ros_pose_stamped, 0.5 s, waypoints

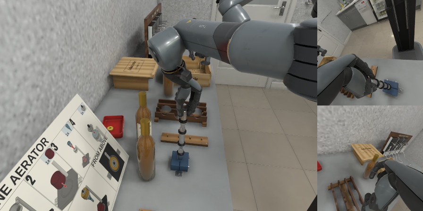R 411 -424 267, 23 12 -96, 44 -90 -1, 23, tips 17 19 108, 26 74 109, 6 44 75, -13 40 66. L 500 -114 233, 15 10 -98, 80 57 18, 10, tips 18 -34 124, 25 -60 124, 6 -60 125, -13 -42 57. Camera 586 443 616, -1 -84 -54, -100 1 1
right_pose: {position: {x: 0.4109, y: -0.4244, z: 0.2667}, orientation: {x: -0.966, y: -0.223, z: -0.129, w: 0.034}}
right_gripper: {position: 0.0234}
right_thumb: {thumb_x: 0.0173, thumb_y: 0.0187, thumb_z: 0.1077}
right_index: {index_x: 0.0264, index_y: 0.0736, index_z: 0.1093}
right_middle: {middle_x: 0.0056, middle_y: 0.0436, middle_z: 0.0746}
right_ring: {ring_x: -0.0131, ring_y: 0.0402, ring_z: 0.0665}
left_pose: {position: {x: 0.5000, y: -0.1141, z: 0.2331}, orientation: {x: 0.456, y: 0.885, z: 0.080, w: 0.045}}
left_gripper: {position: 0.0101}
left_thumb: {thumb_x: 0.0177, thumb_y: -0.0337, thumb_z: 0.1236}
left_index: {index_x: 0.0247, index_y: -0.0605, index_z: 0.1243}
left_middle: {middle_x: 0.0056, middle_y: -0.0603, middle_z: 0.1247}
left_ring: {ring_x: -0.0135, ring_y: -0.0420, ring_z: 0.0570}

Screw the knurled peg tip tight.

right_pose: {position: {x: 0.4116, y: -0.4247, z: 0.2657}, orientation: {x: -0.966, y: -0.223, z: -0.128, w: 0.035}}
right_gripper: {position: 0.0233}
right_thumb: {thumb_x: 0.0173, thumb_y: 0.0187, thumb_z: 0.1076}
right_index: {index_x: 0.0262, index_y: 0.0735, index_z: 0.1093}
right_middle: {middle_x: 0.0056, middle_y: 0.0437, middle_z: 0.0747}
right_ring: {ring_x: -0.0133, ring_y: 0.0400, ring_z: 0.0660}
left_pose: {position: {x: 0.4997, y: -0.1152, z: 0.2326}, orientation: {x: 0.849, y: 0.521, z: 0.049, w: 0.072}}
left_gripper: {position: 0.0000}
left_thumb: {thumb_x: 0.0192, thumb_y: -0.0569, thumb_z: 0.1145}
left_index: {index_x: 0.0238, index_y: -0.0490, index_z: 0.1205}
left_middle: {middle_x: 0.0056, middle_y: -0.0490, middle_z: 0.1196}
left_ring: {ring_x: -0.0132, ring_y: -0.0412, ring_z: 0.0575}
